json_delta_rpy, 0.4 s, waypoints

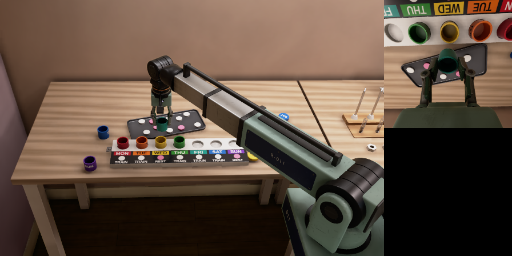R 505 -549 947, 0 0 -100, 100 2 0, 41. Base. Camera 467 568 1842, -5 -77 -64, -100 4 3

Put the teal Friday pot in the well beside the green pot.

{"arm": {"position": {"x": -111.3, "y": 39.3, "z": -0.1}, "rotation": {"roll": 0.0, "pitch": 0.2, "yaw": 0.0}, "grip": 0.35}, "base": {"forward": -0.1, "left": 0.0, "turn_left": 0.0}}
